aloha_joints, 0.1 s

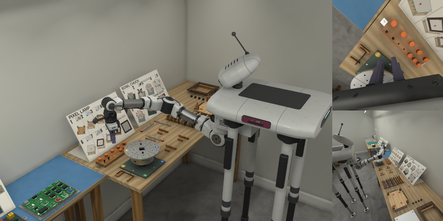R joints 5 104 -81 69 -79 104 10, 755 312 1021, -1 -1 -100, 84 -55 -1, 20. Torso joints 580. Base. Camera -488 1559 2063, 51 -73 -45, -82 -57 -2
[0.083, 1.819, -1.411, 1.211, -1.380, 1.817, 0.182, 0.18, 0.580, 0.000, 0.000, 0.000]

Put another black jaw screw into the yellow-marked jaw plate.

[0.034, 1.798, -1.427, 1.101, -1.430, 1.806, -0.236, 0.18, 0.580, 0.000, 0.000, 0.000]
